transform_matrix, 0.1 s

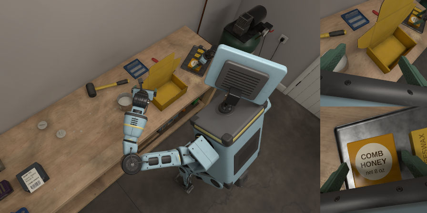R 579 -407 921, 43 17 -89, 35 -94 -1, 110. L 517 195 1177, 51 -61 -61, -77 -64 0, 110. Base. Camera -28 681 2234, 33 -38 -86, -67 -74 7
right matrix: 0.832 0.346 0.434 0.579 0.304 -0.938 0.167 -0.407 0.465 -0.007 -0.885 0.921; gripper: 0.110
left matrix: 0.389 -0.769 0.507 0.517 -0.473 -0.639 -0.606 0.195 0.790 -0.004 -0.613 1.177; gripper: 0.110
base: 0.000 0.000 0.000

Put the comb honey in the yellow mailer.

right matrix: 0.832 0.345 0.435 0.580 0.302 -0.939 0.166 -0.406 0.466 -0.006 -0.885 0.906
left matrix: 0.389 -0.770 0.505 0.517 -0.474 -0.638 -0.607 0.195 0.790 -0.003 -0.613 1.177
